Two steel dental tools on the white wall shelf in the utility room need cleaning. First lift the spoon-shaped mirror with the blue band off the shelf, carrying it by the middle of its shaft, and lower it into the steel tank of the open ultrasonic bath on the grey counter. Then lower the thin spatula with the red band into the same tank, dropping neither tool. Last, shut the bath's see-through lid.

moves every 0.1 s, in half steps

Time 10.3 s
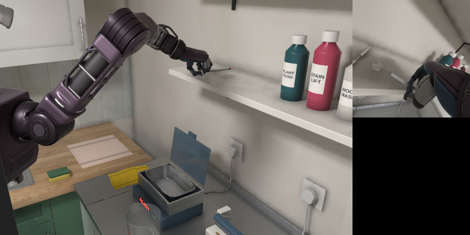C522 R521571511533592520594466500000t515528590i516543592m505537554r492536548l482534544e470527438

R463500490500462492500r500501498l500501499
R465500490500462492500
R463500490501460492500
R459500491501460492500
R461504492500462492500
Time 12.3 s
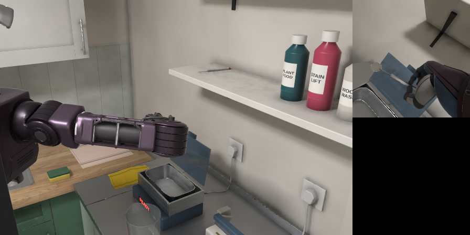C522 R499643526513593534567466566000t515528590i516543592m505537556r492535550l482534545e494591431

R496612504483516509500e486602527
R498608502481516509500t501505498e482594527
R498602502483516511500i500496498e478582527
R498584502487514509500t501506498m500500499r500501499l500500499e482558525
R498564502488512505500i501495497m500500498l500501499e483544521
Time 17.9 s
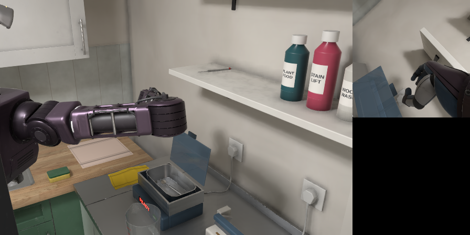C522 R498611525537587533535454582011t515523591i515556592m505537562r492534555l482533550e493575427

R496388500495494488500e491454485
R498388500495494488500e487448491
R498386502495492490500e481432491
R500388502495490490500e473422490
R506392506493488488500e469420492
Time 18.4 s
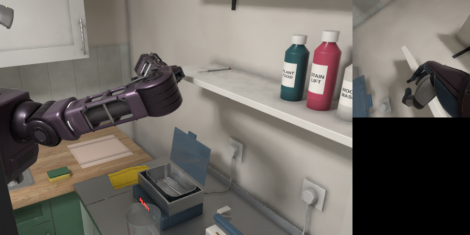C522 R499583524543585532525455586011t515523591i515556592m505537562r492534555l482533550e489560424

R525412518493480488500
R544438531493470488500
R563460540493464488500
R569476544495464488500
R569482546495464488500
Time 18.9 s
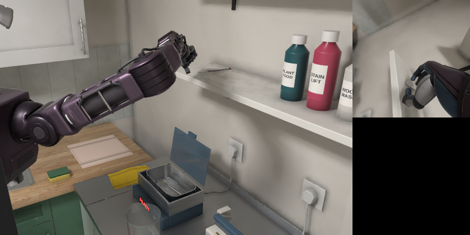C522 R512570533542583538496460591011t515523591i515556592m505537562r492534555l482533550e485549428

R567486544495464486500
R567488544493466484500
R563490544493470482500
R551490545493478478500
R537494544492488474500
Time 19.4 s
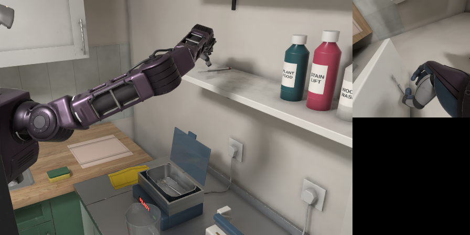C522 R528567545543579543469469590011t515523591i515556592m505537562r492534555l482533550e488554446

R527496540490496473500
R522498537490498475500
R522498535490500475500
R522500533490500475500
R518500531493500476500
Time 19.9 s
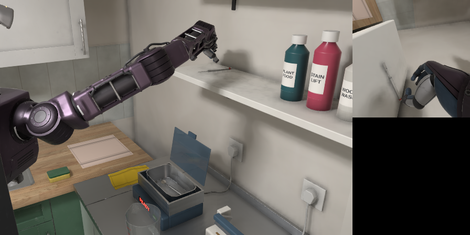C522 R535567553558573537462483591011t515523591i515556592m505537562r492534555l482533550e484552462

R514498525495498480500
R507498514
R500498502498500496500
hold
hold
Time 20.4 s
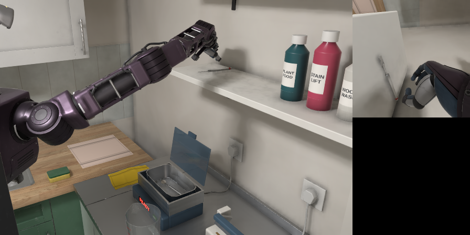C522 R537567557563569536460489591011t515523591i515556592m505537562r492534555l482533550e482553469

hold
hold
hold
R496496496
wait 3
R508520498500502498500
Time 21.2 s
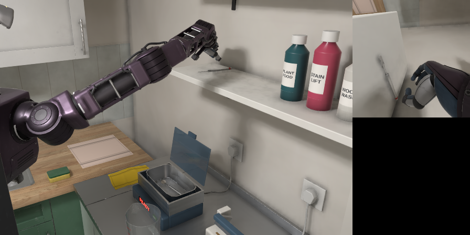C522 R537567556563569536460489591011t515523591i515556592m505537562r492534555l482533550e482553468

R520540499498506498500
R524548499496506498500
R518542499
R508534500498502500500
R498524498500502500500
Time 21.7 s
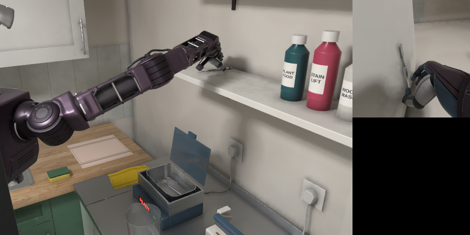C522 R543577557565569532463492593011t515523591i515556592m505537562r492534555l482533550e483558470

hold
Rt501499500
R498504498
Rt503499500
hold
Rt503504501i500495500
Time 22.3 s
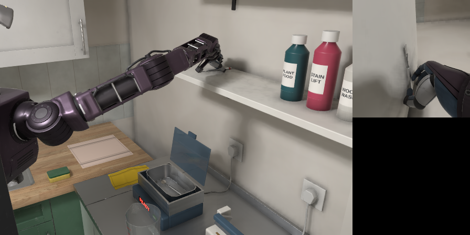C522 R542578556565569532464491593011t512523590i515556592m505537562r492534555l482533550e484558469

hold
Ri500495500
R496504502i501495500
Rt502502500i501495500
Rt502497500i501495500
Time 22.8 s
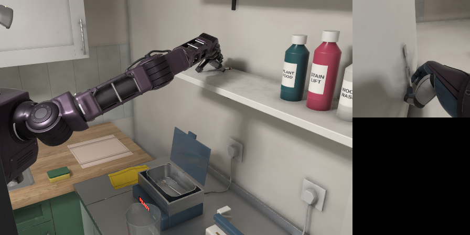C522 R542578556565569532464491593003t513527590i515549592m505537562r492534555l482533550e484558469

Ri500494499
Ri501494499
hold
Rt501502500i501497498
Rt501505499i501496497m500500497r500500498l501500498
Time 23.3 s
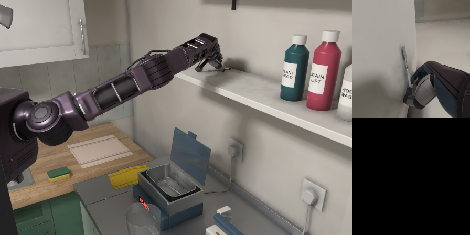C522 R542578557565569532464491593004t514524590i516546592m505537562r492534555l482533550e484558470

hold
Ri500497499m500500497r500500497l501500498
Rt501503500i500497500m500500497l500500498
Rr500500498l500500498
Ri500496499m500500497r500500498l500500498
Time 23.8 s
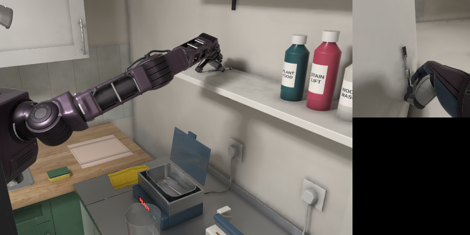C522 R542578556565569532464491593000t514527590i516544591m505537557r492534552l482533547e484558469

Rt502504499i501496499r500500498l500500498
R498506498498502502500i501495498m500500498r500500498
R496504496497510508500t502505498m500501498r500501498l500501498
R494504492495520516500t501505498
R489504489495526520500i501494497m500501498r500501498
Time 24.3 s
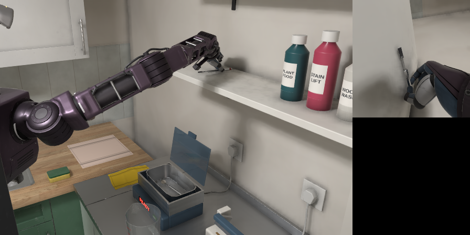C522 R542578555562574525473490596001t514528590i516544591m505538554r492535549l482534544e483557470

R485504487495526522500
R485504489497526522500
R487504489498526524500
R487504489498526524500r500501499l500501499
R487504489499526524500
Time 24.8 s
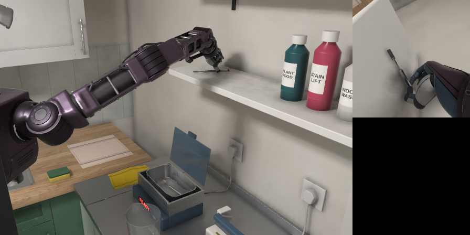C522 R539578552550586511497489599001t513528590i516544591m505538553r492535547l482535543e480553472

R487504489501526522500
R487504489501526524500
R487504489501528524500
R487504489503528524500
R487504489505526522500
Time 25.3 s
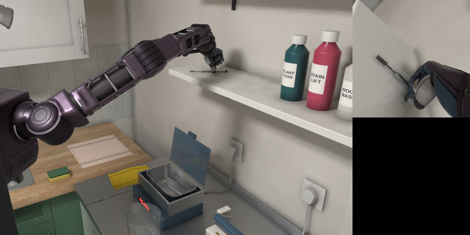C522 R536579550534594504522488597001t513528590i516544591m505538553r492536547l482535543e479550472

R487504489505526522500
R487504487507526522500e496486492
R485504487507526522500e495484490
R485504487509526521500e499486486
R485504489509528521500e503490484
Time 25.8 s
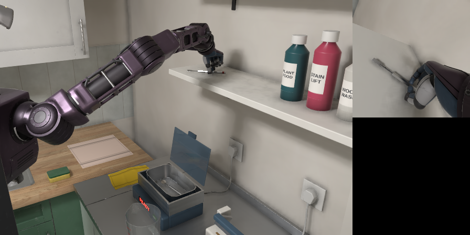C522 R533579547517598506545487588000t513528589i516544591m505538553r492536547l482535543e478547470

R487504489511528521500e503488482
R487504489511524519500
R489504491507516512500
hold
hold
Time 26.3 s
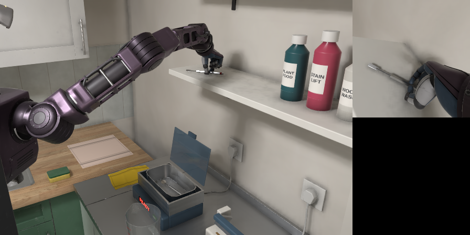C522 R531579546507599510558488580000t513529589i516544591m505538553r492536547l482535543e478544467

hold
R496494498502500498500
R496484498506500496500t502503500
R496476496508500496500
R490472493510502493500t502501501i501496498m500500501r500500501l500500501
R477466483513506489500t501502500m500499502r500500502l501499502
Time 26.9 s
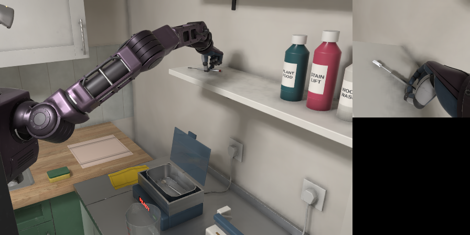C522 R531576546511598514558482579001t515527590i516543591m505538553r492536547l482535543e478542463

R460466470517508487500i500497498m500499503r500499503
R433474454517506487500m500499503l501499502e478446409
R408488440515500487500e477454393
R396498434515496489500e483472391
R394504436513494491500e497498394
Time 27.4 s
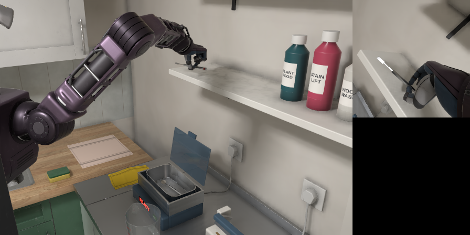C522 R517571536521594527558466574000t515527591i516543592m505537556r492535550l482534545e472529441

R398518442511494491500t500504498i501496497e514522403
R409536450509496491500m500501499r500501499l500500499e523536422
R434568466508498494500t500505498i501495497m500501498l500501499e535550454
R459596483504498498500r500501498
R478614495m500500498l500501499
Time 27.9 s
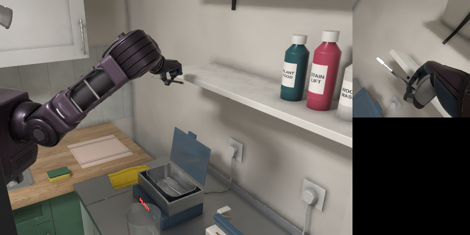C522 R495583523527589537552454572000t515527590i516543591m505538555r492536549l482535544e479539425

R488618499498498500500t500503499i501496498
R490618499498498500500t500502499i501497498m500500501r499500500
R488618497r500499501l500499501e545594515
R490616497498500502500m500500502r500499502e535594520
R490614499494504504500m500499502l500499502e531600518
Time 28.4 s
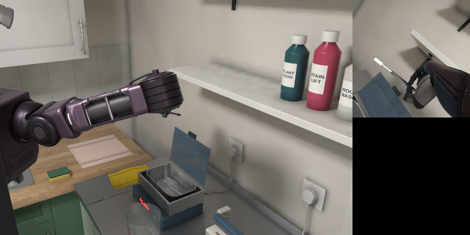C522 R493613523526589537551455573000t515527590i517543591m505537555r492535549l482534545e491562429

R492602502493506508500
R496586502493508508500
R498580500491512509500
R500588500487518513500
R496602504481522519500
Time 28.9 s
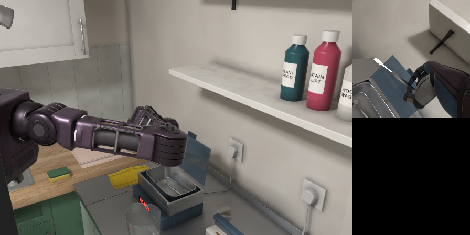C522 R493636522521594527562466571000t515527590i517543591m506536557r492535550l482534546e493600430

R496606506479524521500
R495604508477524521500e474578538
R496602506477526521500t499503499e481550541
R498598504479524521500t499504499i500496497m500501499l500500499e489524541
R500580500485520517500r500501499e494510532
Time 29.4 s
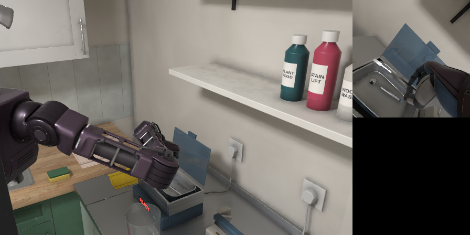C522 R492663523505600505580493560000t514527590i516543591m506537557r492535550l482534546e487619440

R500558500489516511500t501505498i501495496m500501498r500501498l500501498e498506526
R498530500494510506500m500500498e499504514
R498510500m500500498r500501498
R498500498500500500500t500503499i501496497r500500499
R498498498t500502499i500497498m500500501r500499500
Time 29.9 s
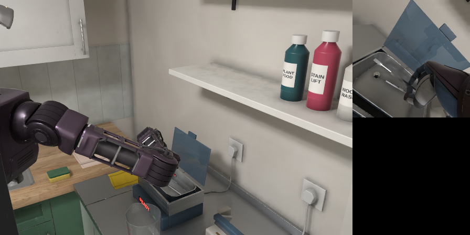C522 R492671523500600500584500554000t514527590i517543591m506537554r492536548l482535544e487620443

Rm500500502r500499502l501499501
Rl501499502
Rm500500502
R500498502
hold
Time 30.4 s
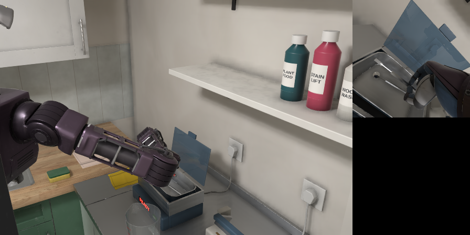C522 R492671523500600500584500554000t514527590i516543591m506537556r492535550l482534546e487620443

hold
hold
R498532500
R498564500
R498586500
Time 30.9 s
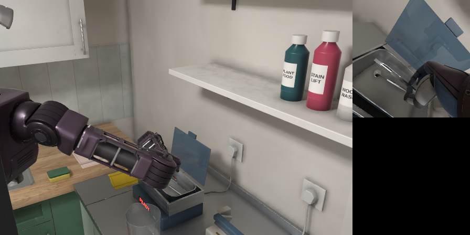C522 R492677523500600500584500554000t514527590i516543591m506537557r492535550l482534546e485623444

R498586500
R496578498t500504499i501496497
R496560498m500500499l500500499
R496544500t500505499i501495497m500500498r500500499l500501499
R498532500t500504499
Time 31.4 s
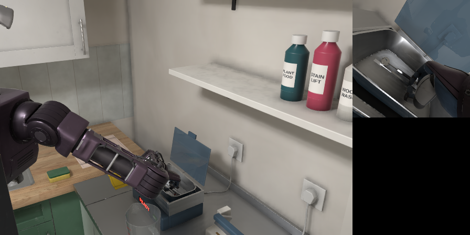C522 R492694523500600500584500554000t514527590i516543591m506537556r492535550l482534545e480631445

R498516500t500502499i501497498
Rm500500501
Rr500500501l500499501
Ri500497498m500500502
hold
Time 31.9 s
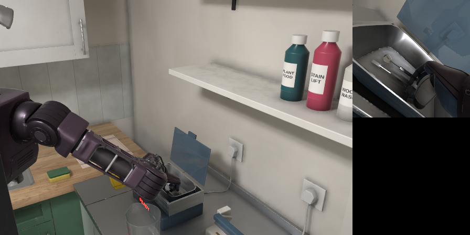C522 R492697523500600500584500554000t514527590i517543591m506537556r492535550l482534545e479632445

Rt500501500i500499499
Rt500501500i501500500m500500499r500500499l500501499
Rt500498500i500502500
Rt500495500i500504500
Rt500494500i499510500m500500501r500500501l500500501
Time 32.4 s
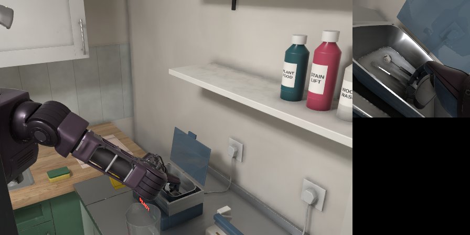C522 R492697523500600500584500554003t514525590i516545591m506537556r492535549l482535545e479632445

Rt501499500i499509500m500499504r500500503l501498502
Ri499506500m500500505l500499502
Rt500502500i499502500m500500504r500500503
Rt500501500l500500501
Rm500500502l500500501
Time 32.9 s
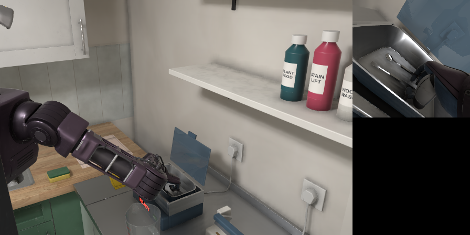C522 R492697523500600500584500554008t514524590i515554591m506537561r492535553l482533547e479632445

Rr500500501l500500501
Rl500500501
Rr500499502l501500503
R498494500t500495500i499506500
R498468500t499484503i498518503l500500501
